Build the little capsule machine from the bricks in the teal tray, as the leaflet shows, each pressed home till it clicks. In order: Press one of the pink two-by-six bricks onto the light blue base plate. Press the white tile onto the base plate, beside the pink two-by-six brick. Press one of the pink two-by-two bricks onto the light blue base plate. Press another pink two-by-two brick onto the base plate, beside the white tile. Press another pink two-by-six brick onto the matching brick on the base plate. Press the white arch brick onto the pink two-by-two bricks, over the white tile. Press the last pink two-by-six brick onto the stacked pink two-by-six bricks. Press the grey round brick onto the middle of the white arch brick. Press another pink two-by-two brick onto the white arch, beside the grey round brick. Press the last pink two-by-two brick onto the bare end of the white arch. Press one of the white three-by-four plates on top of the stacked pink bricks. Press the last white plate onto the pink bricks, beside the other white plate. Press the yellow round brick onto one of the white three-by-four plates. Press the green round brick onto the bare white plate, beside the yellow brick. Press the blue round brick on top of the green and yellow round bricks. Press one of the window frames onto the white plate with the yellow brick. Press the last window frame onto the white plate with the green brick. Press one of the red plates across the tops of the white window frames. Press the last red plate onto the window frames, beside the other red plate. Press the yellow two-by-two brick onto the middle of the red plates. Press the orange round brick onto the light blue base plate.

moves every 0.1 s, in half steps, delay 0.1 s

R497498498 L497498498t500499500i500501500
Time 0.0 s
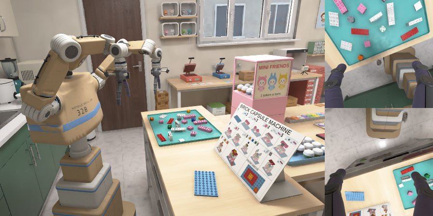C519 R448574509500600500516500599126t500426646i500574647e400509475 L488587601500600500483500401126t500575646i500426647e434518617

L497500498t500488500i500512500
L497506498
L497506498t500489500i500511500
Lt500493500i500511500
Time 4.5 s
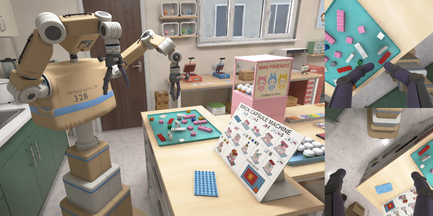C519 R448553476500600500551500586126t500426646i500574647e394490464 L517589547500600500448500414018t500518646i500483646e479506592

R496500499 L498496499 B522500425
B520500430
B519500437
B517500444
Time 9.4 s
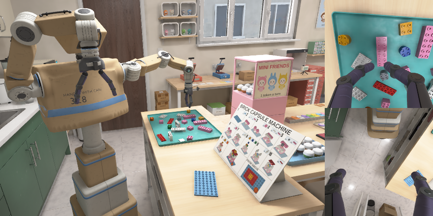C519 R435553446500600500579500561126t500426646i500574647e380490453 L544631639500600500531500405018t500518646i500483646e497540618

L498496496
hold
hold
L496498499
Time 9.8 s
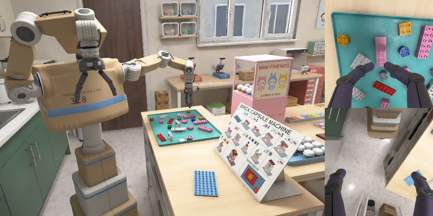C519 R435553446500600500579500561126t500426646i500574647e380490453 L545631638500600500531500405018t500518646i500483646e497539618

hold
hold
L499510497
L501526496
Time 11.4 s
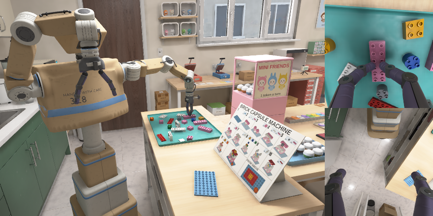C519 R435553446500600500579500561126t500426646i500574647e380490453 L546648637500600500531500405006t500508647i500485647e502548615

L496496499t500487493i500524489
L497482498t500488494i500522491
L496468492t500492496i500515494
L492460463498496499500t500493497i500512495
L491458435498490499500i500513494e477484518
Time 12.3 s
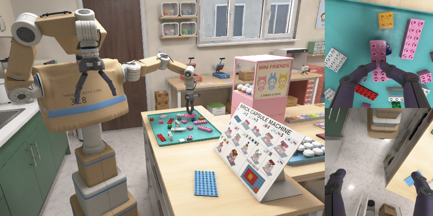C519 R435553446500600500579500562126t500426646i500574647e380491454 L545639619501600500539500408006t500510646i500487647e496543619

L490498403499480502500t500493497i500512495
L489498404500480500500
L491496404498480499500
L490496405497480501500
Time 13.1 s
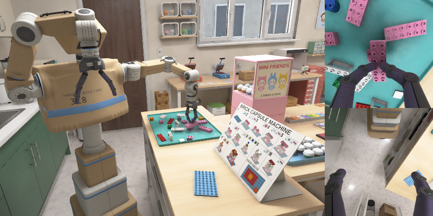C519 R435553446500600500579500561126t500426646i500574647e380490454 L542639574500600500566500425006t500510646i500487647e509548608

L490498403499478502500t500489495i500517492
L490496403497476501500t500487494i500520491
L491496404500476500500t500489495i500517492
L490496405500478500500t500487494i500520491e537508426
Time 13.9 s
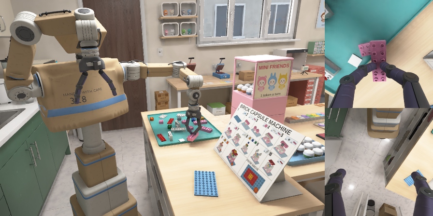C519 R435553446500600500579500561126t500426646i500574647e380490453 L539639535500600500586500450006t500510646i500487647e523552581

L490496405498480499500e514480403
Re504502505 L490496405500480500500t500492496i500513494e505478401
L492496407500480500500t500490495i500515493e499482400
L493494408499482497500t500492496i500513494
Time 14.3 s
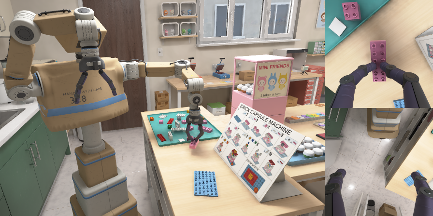C519 R435553446500600500579500562126t500426646i500574647e380489453 L538639513499600500593501464006t500510646i500487647e526548560

L492494407499482497500t500493497i500512495
L489498407498482499500t500492497i500513495
L487498406498484499500
L490498413498488499500t500490496i500515494
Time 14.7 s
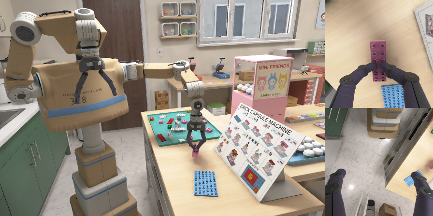C519 R435553446500600500579500562126t500426646i500574647e380490454 L537639490500600500598500480006t500510646i500488647e520548534

L491496435498492499500t500489495i500517492
L492496458498494499500t500487494i500519491
L495496482t500489495i500517492
Lt500493497i500512495
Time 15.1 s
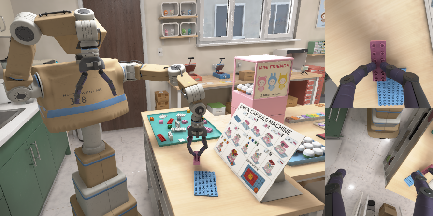C519 R435553446500600500579500562126t500426646i500574647e380490454 L536639478500600500599500485006t500510646i500487647e516550524

hold
hold
L497496501
hold
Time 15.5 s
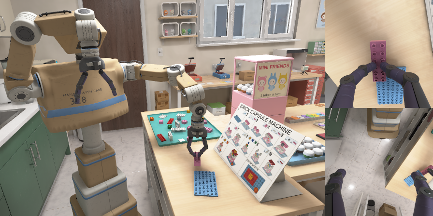C519 R435553446500600500579500561126t500426646i500574647e380490454 L536639477500600499599500485006t500510646i500487647e515550523

B502499500
B509496500
B518493500
L497498498503500499500 B525490501
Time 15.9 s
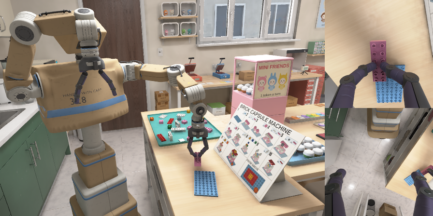C519 R436553444500600499579500562126t500426646i500574647e380490452 L537639475500600499599500485006t500510646i500487647e515550521

B531488501
B534486501
B535486501
B534487500
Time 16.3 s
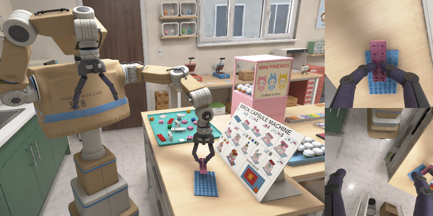C519 R440553429500600500579500562126t500426646i500574647e384490439 L541639460500600500599500486006t500510646i500487647e519550508

L496496502 B530488500
B522491501
B513495500
hold
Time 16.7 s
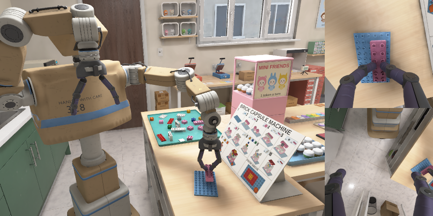C519 R444553417500600500579500562126t500426646i500574647e388490426 L545639448500600500599500486006t500510646i500487647e523550495

hold
hold
hold
hold
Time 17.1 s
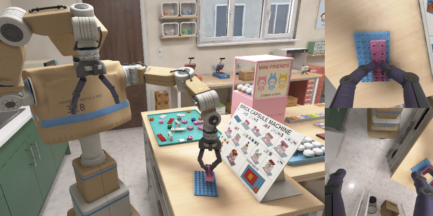C519 R444553418500600500579500562126t500426646i500574647e388490424 L545639448500600500599500486006t500510646i500487647e523550494

hold
hold
hold
hold
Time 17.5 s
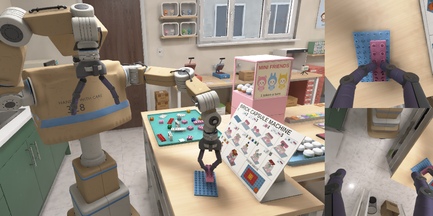C519 R444553417500600500579500562126t500426646i500574647e388490424 L545639448500600500599500486006t500510646i500487647e523550494

hold
L494504501
L493510503
L495512504
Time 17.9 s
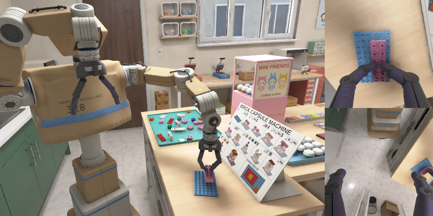C519 R444553417500600500579500562126t500426646i500574647e388490424 L544641448500600500599500486006t500510646i500487647e523551493

L496508502
L494502501
hold
hold
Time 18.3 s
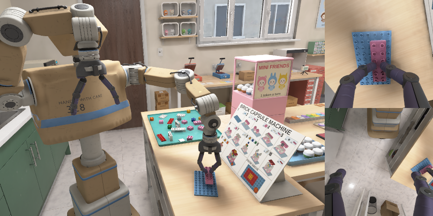C519 R444553417500600500579500562126t500426646i500574647e388490424 L544642448500600500599500486006t500510646i500487647e523552493

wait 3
L497496505
hold
L495496504
hold
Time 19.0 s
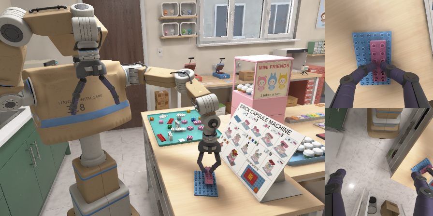C519 R444553417500600500579500562126t500426646i500574647e388490424 L544642449500600500599500486006t500510646i500487647e523552494

hold
L498504503499502502500
L499510504
L499510504501500503500
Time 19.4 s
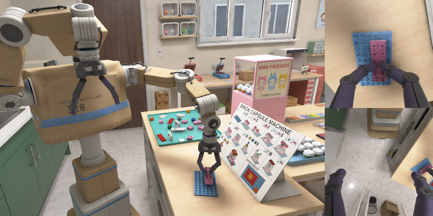C519 R444553417500600500579500562126t500426646i500574647e388490424 L545644449499600500599501485006t500510646i500487647e523553494

L499506502
L497504501
L496502502
L495502504
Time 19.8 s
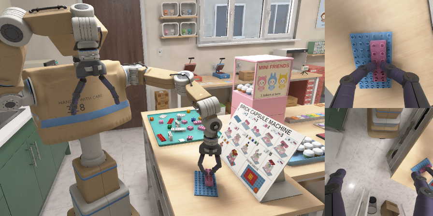C519 R444553417500600500579500562126t500426646i500574647e388490424 L545646449498600500599502485006t500510646i500487647e522554493

L495504504
L496506502
L496512502t500491496i500514494
L496522502t500490496i500516493
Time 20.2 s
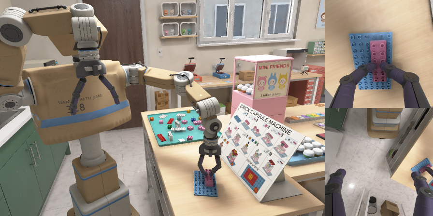C519 R444553417500600500579500562126t500426646i500574647e388490424 L545646449498600500599502485006t500510646i500487647e522554493

L496530502t500488495i500519492
L496530502t500487494i500521491
L496526502t500486493i500523489
Lt500485493i500524489
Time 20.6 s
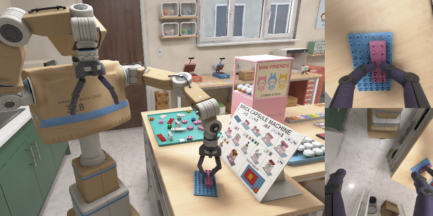C519 R443553417500600500579500562126t500426646i500574647e389490424 L545647449499600500599501485006t500509645i500486646e521556491

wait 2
L495522504t500490496i500519493
L495516504t500500499i500507498
L496508502t500506501i500499500
L495496504t500507501i500498501
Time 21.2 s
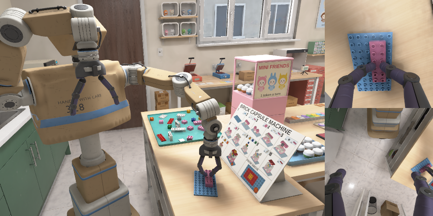C519 R444553417500600500579500562126t500426646i500574647e389490425 L545648449498600500599502485007t500510645i500487646e521556491

L494476508t500507502i500497501
L492460521t500510502i500493501
L484464557498494499500t500505500i500495500
L474480594500488500500t500502500i500497500e547478604
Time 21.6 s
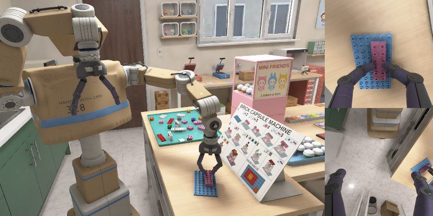C519 R444553417500600500579500562126t500426646i500574647e388490425 L544643452499600500599501486020t500519646i500482647e527551502

L470494613500484500500e540482611
L468500624502482501500
L467502628502480501500
L468502626502478501500
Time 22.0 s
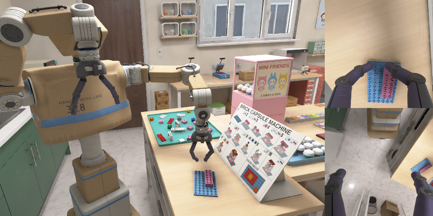C519 R444553418500600500579500562126t500426646i500574647e388490424 L539642474500600499600500496023t500520646i500481647e533549522

L467502628502478501500
L466502625502478501500
L467502628502476501500
L468502626502478501500
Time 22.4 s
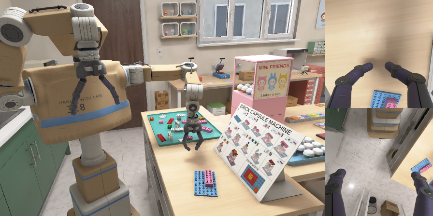C519 R444553417500600500579500562126t500426646i500574647e388490424 L532643501500600499599500513022t500520646i500481647e532550549

L468502624502480501500
L470502620502482501500
L475502607502484501500
L476502591500488500500
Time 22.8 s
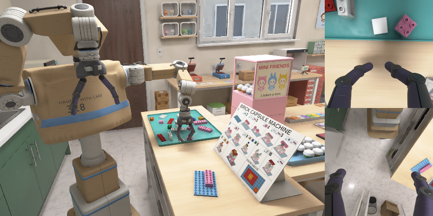C519 R444553417500600500579500562126t500426646i500574647e388490424 L526644528500600500596500528022t500520646i500481647e519551575

L482500561500492500500e449502549
L488498538
L495498518
hold
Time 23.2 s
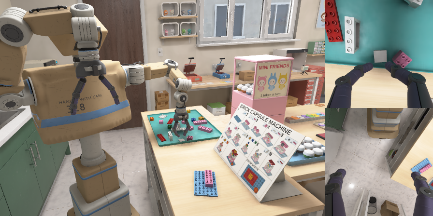C519 R444553417500600500579500562126t500426646i500574647e389490424 L522644543500600499594500534022t500520646i500481647e508551588

hold
hold
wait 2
L498496499
hold
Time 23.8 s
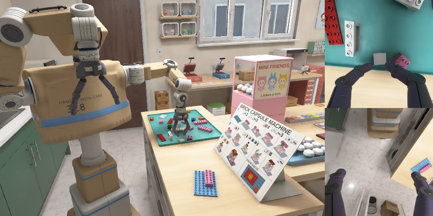C519 R444553417500600500579500562126t500426646i500574647e388490424 L522644544500600500594500534022t500520646i500481647e507550588

hold
hold
L497512501500498500500
L497526501
L500526500501498498500
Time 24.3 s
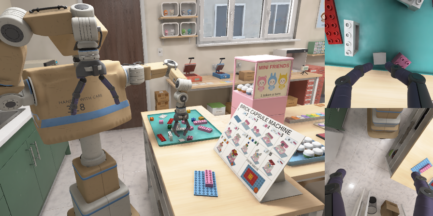C519 R444553417500600500579500562126t500426646i500574647e388490424 L522646543500600500594500535022t500520646i500481647e508551588

L500522500
L497514501
L497506501t500494500i500505500
L497502501
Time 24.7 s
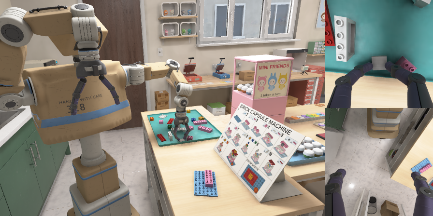C519 R444553417500600500579500562126t500426646i500574647e388490424 L523651544500600501593500536022t500520646i500481647e510551586

Lt500494500i500505500
Lt500494500i500506500
Lt500499500i500506500
Li500507499
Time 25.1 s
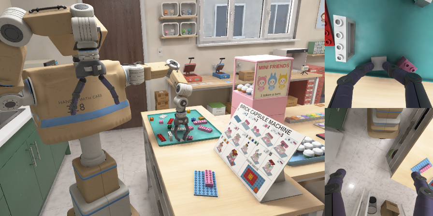C519 R444553417500600500579500562126t500426646i500574647e389490424 L523651543501600500593499536015t500514647i500483648e510551586

Li500508499
Li500508499
Li500508499
L499500502i500509499
L499490502
L501476498500498500500i500509498
L501458481500492500500t500495498i500507497
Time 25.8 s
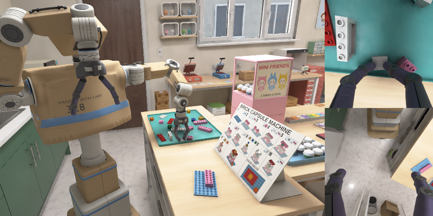C519 R444553417500600500579500562126t500426646i500574647e389490424 L523650543500600500593500536013t500517647i500487649e510551586

L500448461500488500500t500491497i500512495
L504456442500482500500t500487495i500516492
L508470425500478500500i500517492
L510482419500476500500
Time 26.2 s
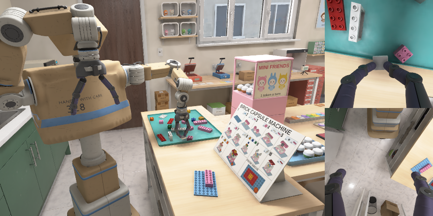C519 R444553417500600500579500562126t500426646i500574647e389490424 L524641534500600500589500546013t500517647i500487649e517550579

L510490419500476500500
L507496420500474500500
L505498419500472500500
L507500420500472500500e538496414
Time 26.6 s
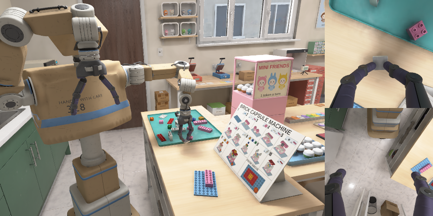C519 R444553417500600500579500562126t500426646i500574647e388490424 L527640516500600500578500563013t500517647i500487648e528551561

L509500421498472499500
L509500421498470499500
L507502420500470500500
L508500418500470500500
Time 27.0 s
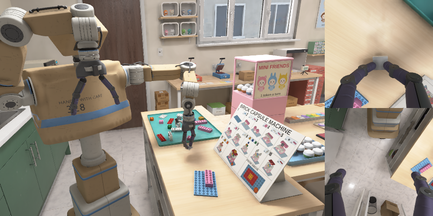C519 R444553417500600500579500562126t500426646i500574647e388490424 L529641500500600500564500577013t500517647i500487648e532550548

L509500421498472499500
L507500420498472499500e502492416
L507500420498472499500e497488417
L509498421499474497500
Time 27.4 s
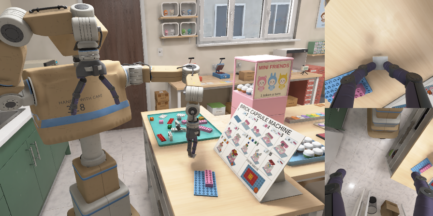C519 R444553417500600500579500562126t500426646i500574647e388490424 L532642482499600500546500589013t500517647i500487648e534550529

L509500421499474497500
L507500420498476499500
L508500422498478499500
L506500431498480499500
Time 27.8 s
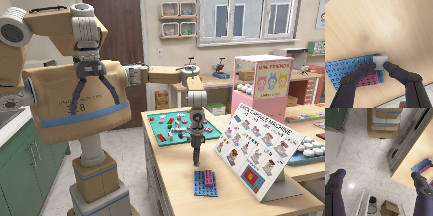C519 R444553417500600500579500562126t500426646i500574647e388490425 L534643462499600500525500597013t500517647i500487648e530551508

L504500445498486499500
L501498460498492499500
L502496477499496497500
L500496490
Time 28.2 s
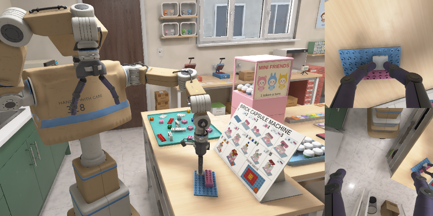C519 R444553417500600500579500562126t500426646i500574647e388490425 L536643451499600500516500599013t500517647i500487648e526552498

hold
hold
hold
L497506501499498502500
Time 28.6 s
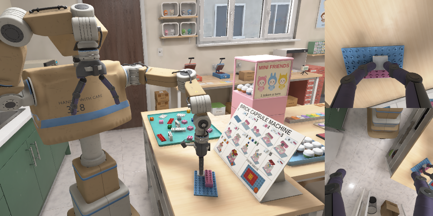C519 R444553417500600500579500562126t500426646i500574647e388490425 L536643450500600500515500599013t500517647i500487648e525552498

L498516499
L501520498
L500520500500500500500
L499514502
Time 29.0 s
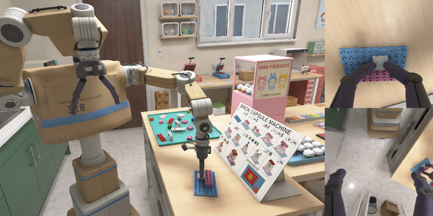C519 R444553417500600500579500562126t500426646i500574647e388490425 L537648449499600500515500599013t500517647i500487648e524555496

L497508501
L497504501
L497506501
L496514502
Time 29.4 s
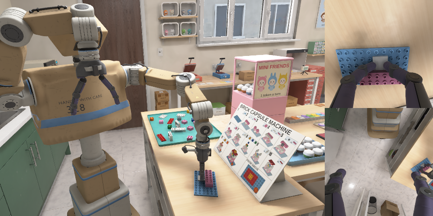C519 R444553417500600500579500562126t500426646i500574647e388490425 L537650449499600500515500599013t500517647i500487648e524556496

L496522502
L496518502
L498518503
hold
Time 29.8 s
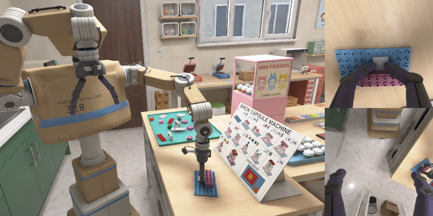C519 R443553417500600500579500562126t500426646i500574647e389490425 L537651449499600500515500599014t500518647i500487647e523557495

hold
L498514503
L498512503t500490496i500511495
L497504505t500498498i500500498
L497494508t500503499i500493499
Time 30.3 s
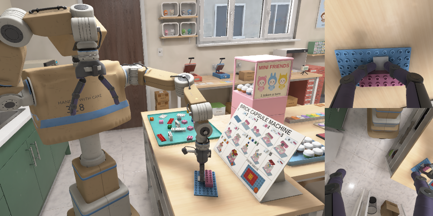C519 R444553417500600500579500562126t500426646i500574647e389490425 L537651449499600500515500599014t500518647i500487647e523557495

L496478512t500504500i500492500
L497462522t500501500i500496500
L498462555500504500500t500498500i500500501e528472554
L499472589500510500500i500502500e538474582
